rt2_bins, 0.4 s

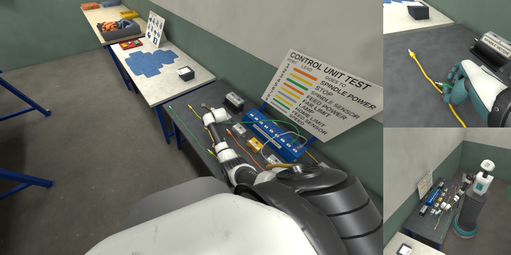R 574 -309 20, 24 33 -91, 74 -68 -5, 9, tips 18 30 105, 18 64 106, 6 43 73, -10 40 66, -21 39 59. Base. Head -18 55. Camera 61 -27 730, 54 -18 -82, -32 -95 0

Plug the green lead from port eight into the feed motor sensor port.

0 129 130 113 128 128 142 228 128 127 129 128 129 129 128 128 129 128 128 129 128 128 128 128 128 128 128 128
